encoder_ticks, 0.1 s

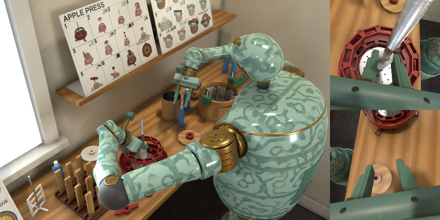R joints 90 46 -87 103 -82 75 -77, 442 -86 184, -17 63 -75, 96 27 1, 41. L joints 80 67 -84 112 -79 67 -81, 418 188 147, -4 -70 -71, -100 7 -1, 23. Torso joints 348. Base. Camera -287 916 1057, 51 -63 -59, -77 -63 1
3077,2569,1059,3224,1111,2901,1170,41,2963,2809,1090,3324,1149,2811,1131,23,348,0,0,2048

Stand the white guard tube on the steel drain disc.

3077,2569,1059,3223,1111,2901,1169,41,2957,2806,1088,3319,1147,2806,1127,14,348,0,0,2048
